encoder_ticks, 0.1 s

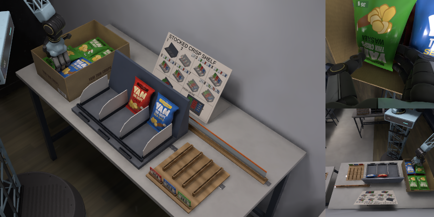R joints -89 76 -30 116 -63 -45 -161, 259 492 96, -16 23 -96, 55 -79 -29, 81, tips 0 -52 176, 30 52 178, 0 52 178, -30 52 178. Torso joints 872. Base. Camera 553 -1256 1472, 11 69 -72, 99 -16 0
1036,2907,1710,3365,1330,1532,216,81,0,-52,176,30,52,178,0,52,178,-30,52,178,872,0,0,2048

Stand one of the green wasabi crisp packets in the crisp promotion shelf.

1033,2905,1711,3359,1318,1544,233,86,0,-55,176,30,55,178,0,54,178,-30,54,178,872,0,0,2048
